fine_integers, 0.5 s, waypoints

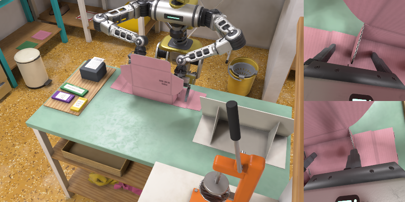R 439 -98 73, 42 1 -91, 1 -100 0, 0. L 458 143 18, 49 0 -87, 1 -100 0, 110. Base. Camera 1539 475 1062, -66 -29 -69, -38 92 -2
43855,-9813,7344,-30615,-109,-6760,0,45790,14276,1791,-30370,-127,-7975,10978,0,0,0

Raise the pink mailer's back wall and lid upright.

44174,-9730,7067,-30650,-120,-6708,0,45720,14193,1927,-30388,-122,-7870,3017,-12,8,4
